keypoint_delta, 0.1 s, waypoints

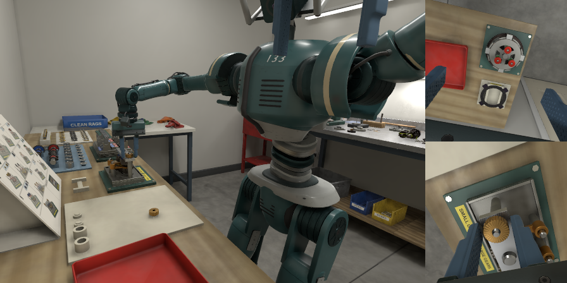R -299 261 887, -1 100 0, -91 -1 -42, 34. L 126 -54 325, 0 100 0, 51 0 -86, 110. Base. Camera 379, 1 23 97, 100 -3 0

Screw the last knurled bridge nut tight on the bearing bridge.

R502478496506499502497500498 B500500500
